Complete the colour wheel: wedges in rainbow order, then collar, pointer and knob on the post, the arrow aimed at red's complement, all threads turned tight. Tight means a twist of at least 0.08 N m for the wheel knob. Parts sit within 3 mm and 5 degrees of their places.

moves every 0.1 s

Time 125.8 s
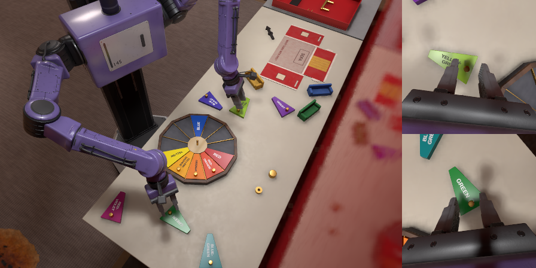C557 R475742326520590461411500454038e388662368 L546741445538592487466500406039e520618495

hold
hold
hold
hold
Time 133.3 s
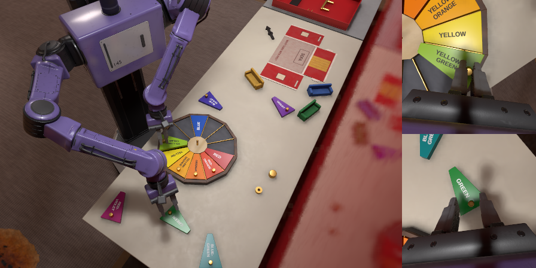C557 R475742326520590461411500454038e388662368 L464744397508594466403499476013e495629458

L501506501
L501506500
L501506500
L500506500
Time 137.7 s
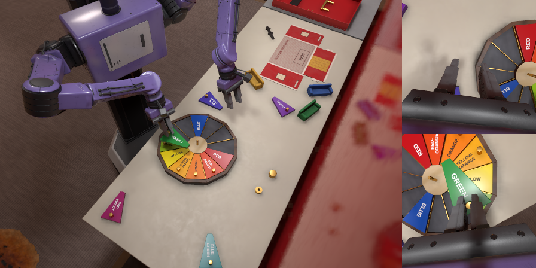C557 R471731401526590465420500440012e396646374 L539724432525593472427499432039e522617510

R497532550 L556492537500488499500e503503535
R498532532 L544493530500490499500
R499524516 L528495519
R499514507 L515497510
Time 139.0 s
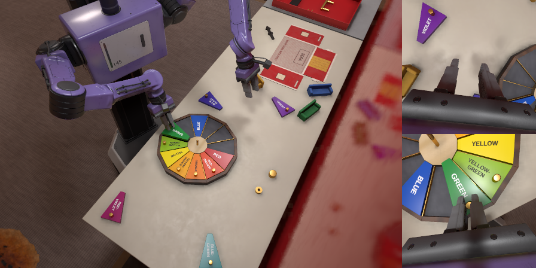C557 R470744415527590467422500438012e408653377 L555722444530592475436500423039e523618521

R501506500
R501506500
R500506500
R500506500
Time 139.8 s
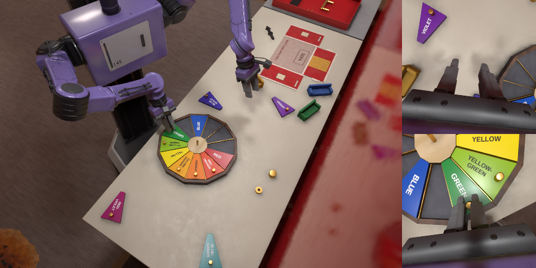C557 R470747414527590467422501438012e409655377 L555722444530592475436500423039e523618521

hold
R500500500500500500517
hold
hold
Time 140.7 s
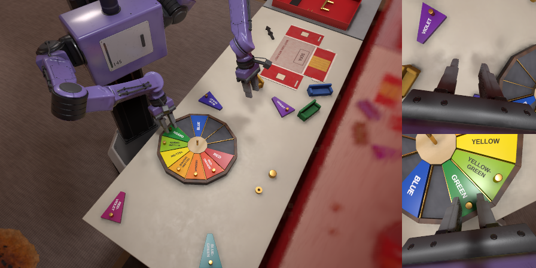C557 R470745414527590466422501438029e408654376 L555722444530592475436500423039e523618521

R479460464500516500500
R471466449500522500500
R464476440500525500500
R460487435500526500500
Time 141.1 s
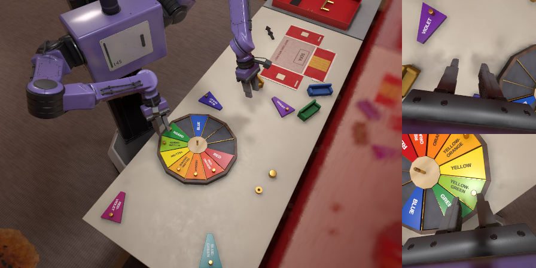C557 R463734401521590462412501453029e394647373 L555722444530592475436500423039e523618521

R457493434500526500509
R455496434500527501500
R454497434500527501500
R453497435500527501500
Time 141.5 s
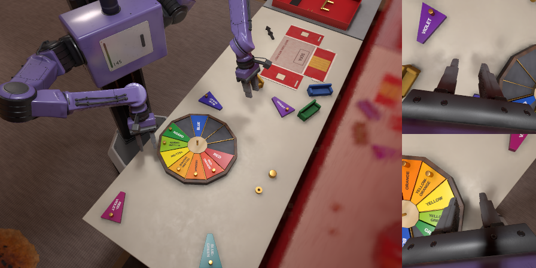C557 R450732381510590458402501479038e376647370 L555722444530592475436500423039e523618521

R452497436500527501500
R450497437500527501500
R449497438499527501500
R447497439499527501500
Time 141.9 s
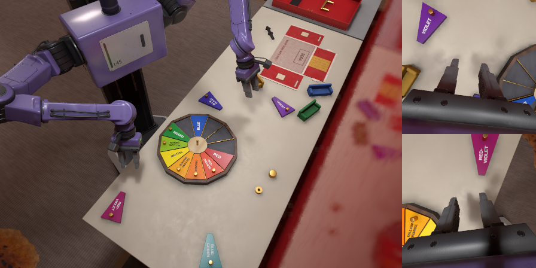C557 R436731361498591458400501507038e361649370 L555722444530592475436500423039e523618521

R446497440499527501500
R445498441500526500500
R444498443500526500500
R443498444500526501500
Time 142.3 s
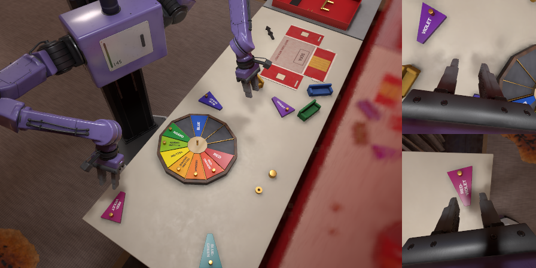C557 R422730345487591460405501531038e349652373 L555722444530592475436500423039e523618521

R442497445500527501500
R440497446500527501500
R440497448499527501500
R438497449499527501500
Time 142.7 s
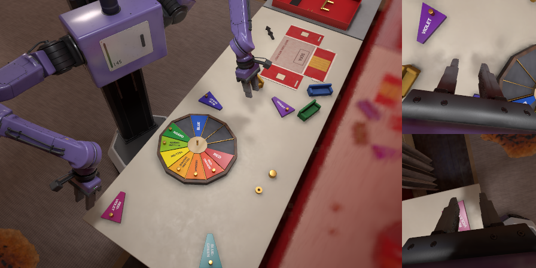C557 R403729326476591466419500559038e342655376 L555722444530592475436500423039e523618521

R437497451499527501500
R436497452500527501500
R436497454500526501500
R436497455500526501500
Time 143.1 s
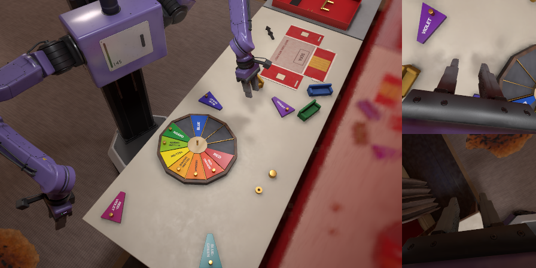C557 R384728311467591475439500579038e339657376 L555722444530592475436500423039e523618521

R438496458499525501500
R445497465499522501500
R456497473499517501500
R472498483499511501500
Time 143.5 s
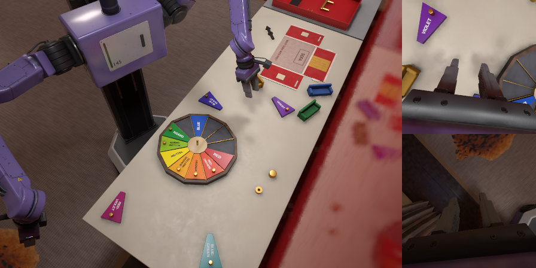C557 R367727299462591484460500592038e341657375 L555722443530592475436500423039e523618521

R485498491
hold
hold
hold
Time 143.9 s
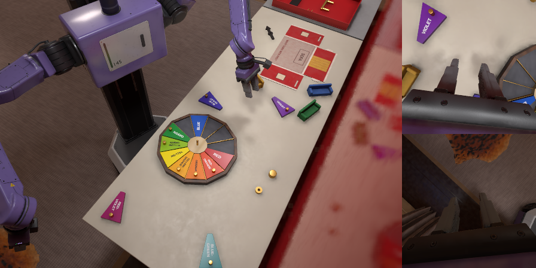C557 R363727297460591485465500594038e342658375 L555722444530592475436500423039e523618521

B500500501
B502500507
B505500519
R502500500 B508500534
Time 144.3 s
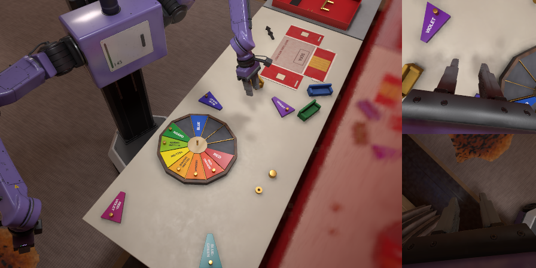C557 R369727295461591484462500592038e344658373 L557721447531592476438500421039e523618522

R503500499 L502501501 B511500548
R504500499 B514501559
B517501569
B518501576
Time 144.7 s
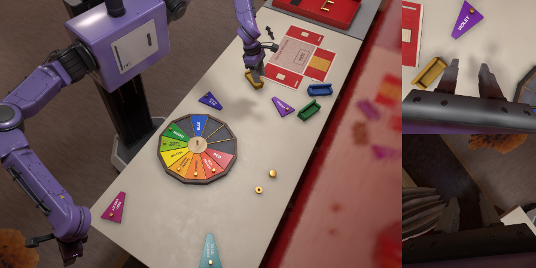C557 R407727286464591477447500585038e367658360 L566722468534592482452500412039e520618535

R502499500 L501501501 B519501580
B519502582
R501499501 L500500502 B519502582
L500500501 B519502578
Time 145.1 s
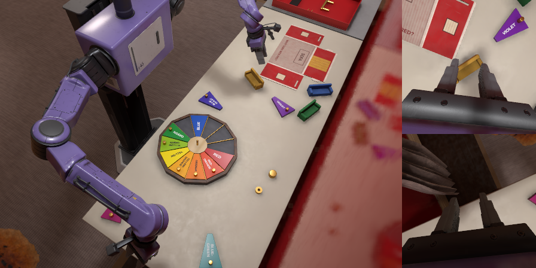C557 R459727284470590470429500571038e403657347 L573722498537592490473500404039e512619552

B517501570
R499500500 B515501561
R498500499 L499499499 B512501550
B510501538
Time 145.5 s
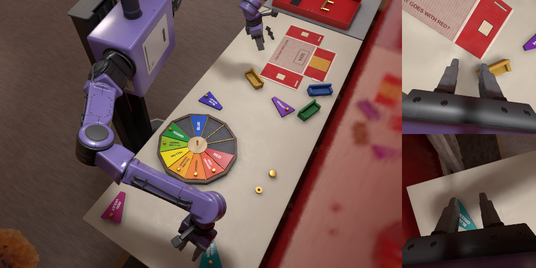C557 R496727290475590465419500558038e433657343 L573722519538592496489500401039e504619564

R497500500 L499499499 B506500524
R497500499
R496500499 L500499498
L499499498
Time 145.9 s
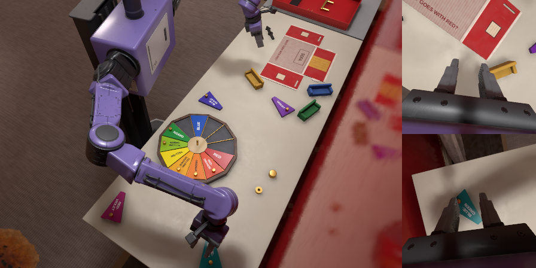C557 R501727292476590465417500556038e439658343 L573722523539592497492500400039e501618567

hold
hold
hold
hold
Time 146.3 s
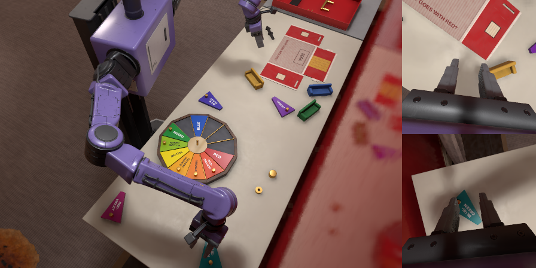C557 R501727292476590465417500556038e439658343 L573722522539592497492500400039e502618566

hold
R505508497
R511517493
R518529488500499500500
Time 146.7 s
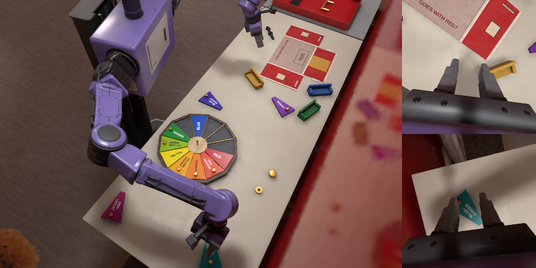C557 R502729291476590465417500556038e440658343 L573722522539592497492500400039e502618566

R523536484
R522536485
R519531487500499500500
R513520492
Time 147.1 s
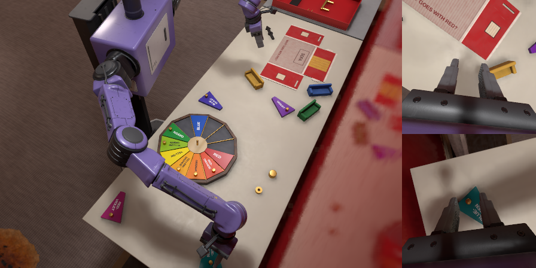C557 R509740286476590465417499555038e452663345 L573722522539592497492500400039e502618566

hold
R503503499500499499500
hold
hold
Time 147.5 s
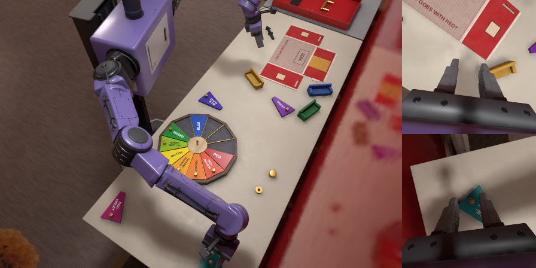C557 R510741286477591465416500555038e455665346 L573722522539592497492500400039e502618566

hold
R499507500
R498515500500499500500
R497524500
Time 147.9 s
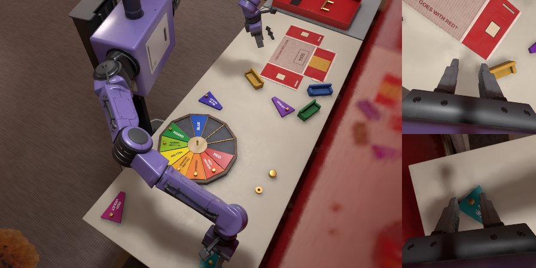C557 R510744286477591465416500554038e455666346 L573722522539592497492500400039e502618566

R497528500
R498526500499499500500
R499521500
R499513500
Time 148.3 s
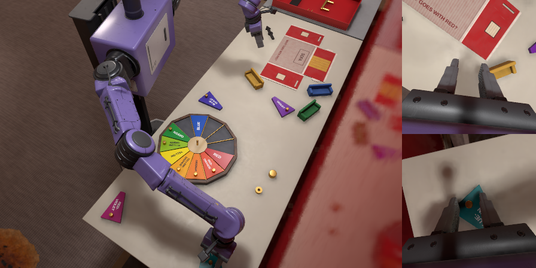C557 R509752285477590464415500553038e456669346 L573722522539592497492500400039e502618566

R500507500500500500500
hold
hold
hold
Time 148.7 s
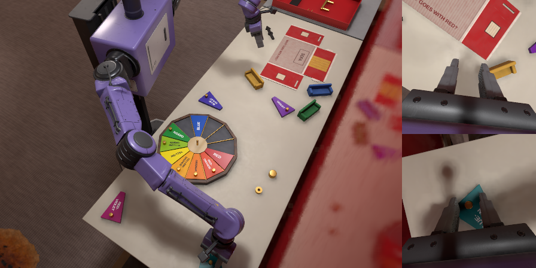C557 R509753285477590464415500553038e457670347 L573722522539592497492500400039e502618566

R500499500500500500462
hold
hold
hold
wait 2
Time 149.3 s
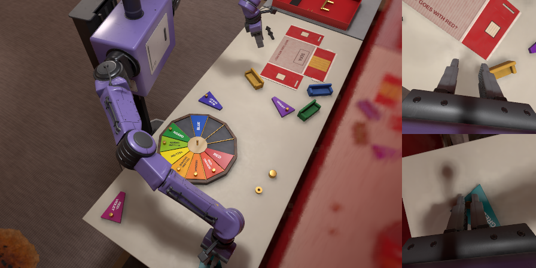C557 R509753285477590464415500553012e456670347 L573722522539592497492500400039e502618566

R501487504 L508502492500503500500
R502475507500499500500 L517504483500506500500
R504462511500492500500 L530507470500512499500
R505458513500483500500 L539510462500517499500
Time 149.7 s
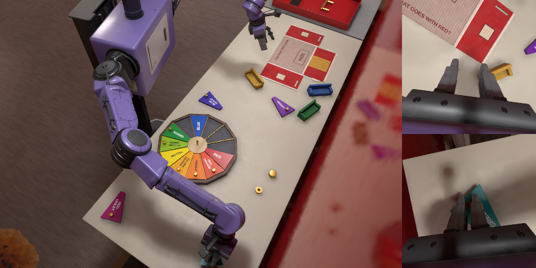C557 R510745287479590463414500550012e454667346 L578723517538592495485500401039e506620565

R506460515500474500500 L542511458499522498500
R507465517500467500500 L542510457499524498500
R508470520500464500500 L539509460498525498500
R509474523500462500500 L536508463498526498500
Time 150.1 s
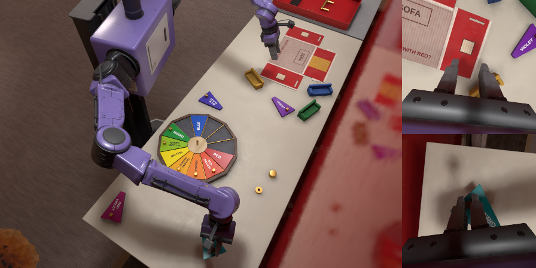C557 R512736292490590458403500524012e442660343 L590726506537592486464500407039e517629560

R509478527500461500500 L533508466498526498500
R510482530500461501500 L530507468498526497500
R510485533500461500500 L528506470498525497500
R510489536500461500500 L526506472498525497500
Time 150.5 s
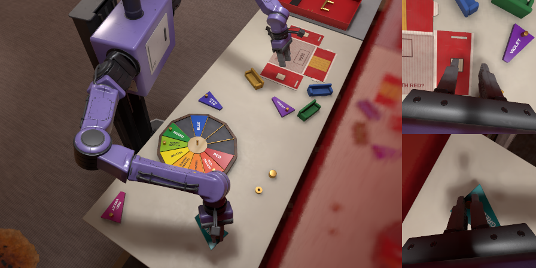C557 R515729302510590458403500477012e431660342 L601729495533591474438500421039e525639558

R509493538500461500500 L525506473498525498500
R509496539500461500500 L524506474498526498500
R509498541500461500500 L522505475498526499500
R509499542501461500500 L520505477498525499500
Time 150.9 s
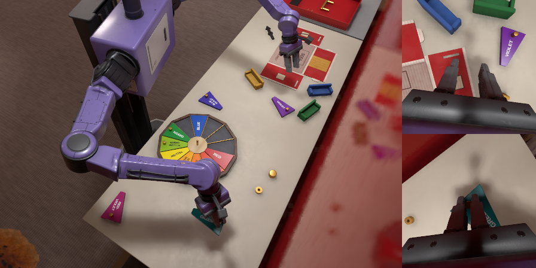C557 R518728314526590465420500440012e422665341 L608731487526590465419500441039e531649554

R508499544501461500500 L517504481498521499500
R507500544500461500500 L513503485498517499500
R506500546500462500500 L508502491
R505500547500461500500
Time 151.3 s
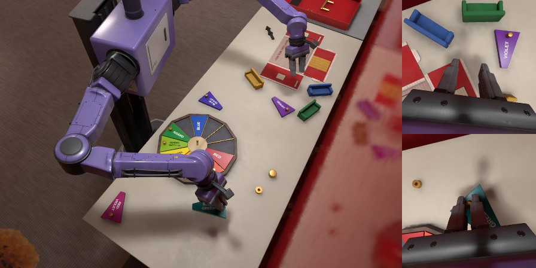C557 R520728328537590479451500413012e416669342 L612732482519589459410499456039e534656549

R504500548500461500500
R503500549500461500500
R502500550501461500500
R501499551501461500500
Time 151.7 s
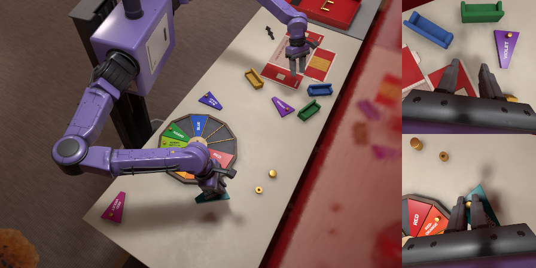C557 R520728343543590495491499400012e413671342 L612732482520589459410500457039e535657548

R500499553501461500500
R499499554500461500500
R497500556500461500500
R496500557500461500500
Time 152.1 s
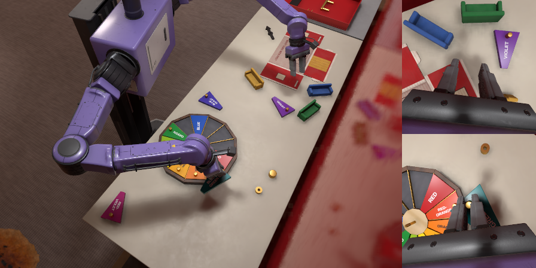C557 R520728359541590513532499405012e414671342 L612732482520589459410500457039e535657548

R495500559500461500500
R493500560501461500500
R492500562500461500500
R490500564501461500500
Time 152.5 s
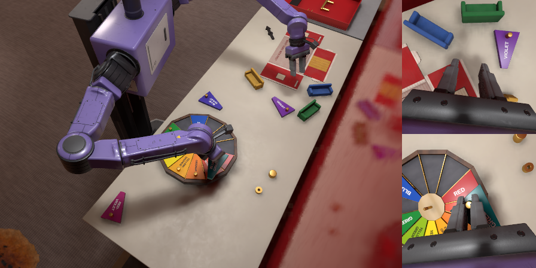C557 R518728378532590528567499426012e419667342 L612732482520589459410500456039e535657548

R489500567500461500500
R487499569501461500500
R485499572500461500500
R482500575500461500500
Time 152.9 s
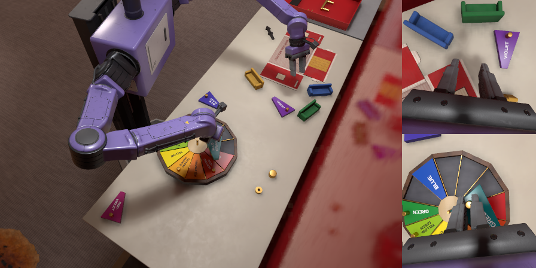C557 R514728396520590538589499455012e429659342 L612732482520589459410500456039e534657548

R480500577500463500500e549479508
R479500578500464500500
R477500577501467501500
R477499574501470500500
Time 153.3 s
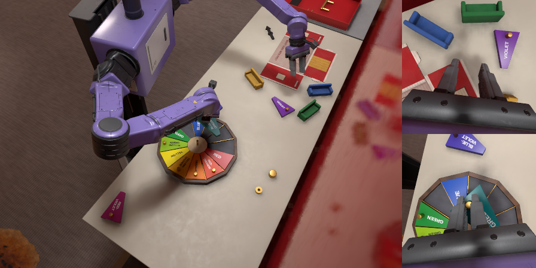C557 R508728419504591542600499492012e444652345 L612732482520589459410500456039e534657548

R479500564501476500500
R483499550501483500500
R489499532501490500500
hold
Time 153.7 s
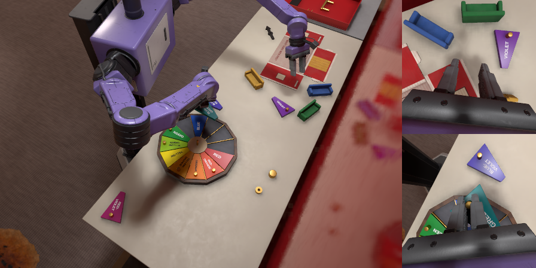C557 R502728437494590542599500515012e457649351 L612732482520589459410500456039e534657548

hold
R499500501
hold
hold
B499500495
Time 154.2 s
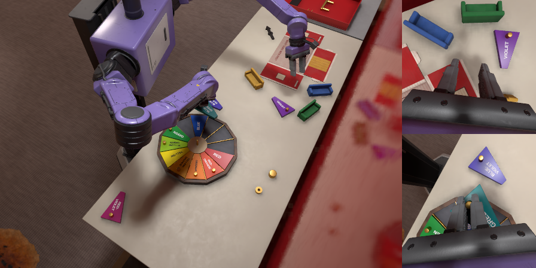C557 R501728438493590543599500516012e458649351 L612732482520589459410500456039e535657548

B495500482
L500499499 B489500462
L498499497 B484501444
L497497497500501499500 B482501435
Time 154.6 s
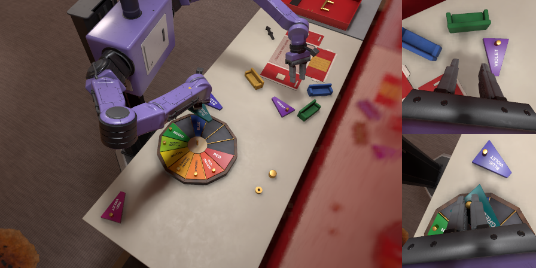C557 R495728434497590543600500507012e444649350 L609732468516589457407499464039e537657541

L497498497 B482501436
R500500499 B485501447
L502501501500500500500 B489500463
L502501502
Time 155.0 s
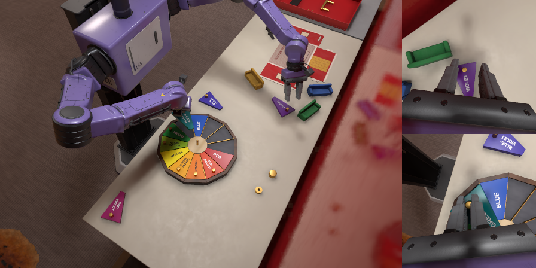C557 R481728426504590543600499492012e419649352 L599731443510589455402500480039e539657526

L502501502
R502500501 L502501503
hold
hold
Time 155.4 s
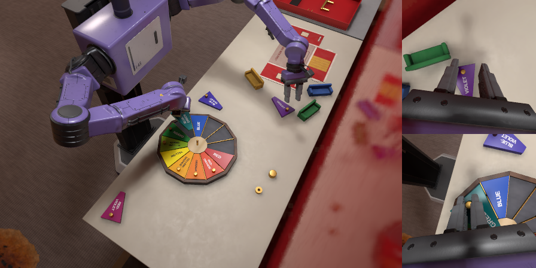C557 R481728426504590543600500492012e418649352 L599732443509589455402500480039e539657526

L499499500
hold
hold
R501508501
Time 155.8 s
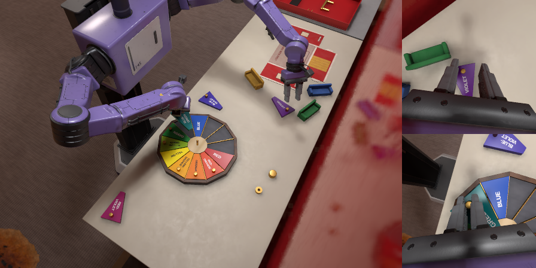C557 R481728426504590543600500492012e419649352 L599732443509589455402500480039e539657526

R502517503
R503530505
R504537506
R504537506
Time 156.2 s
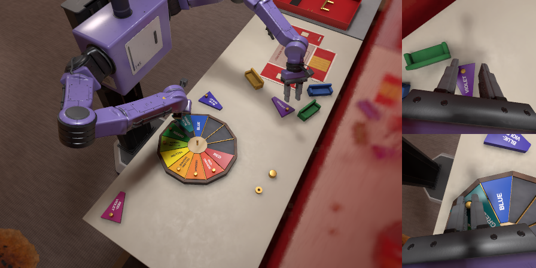C557 R482735427504590543600500492012e423651352 L599732443509589455402500480039e539657526

R503531505
R501520504
R500510502
hold
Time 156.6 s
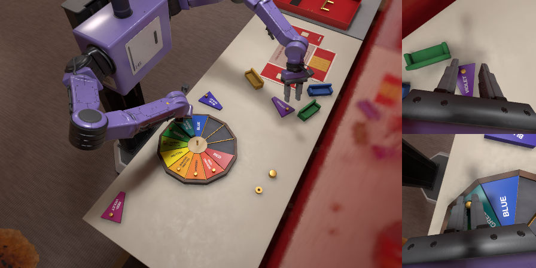C557 R482743429504590543600500492012e427654353 L599732443509589455402500480039e539657526

R500501500
hold
hold
R500501501500499500500
R500503501499499501500
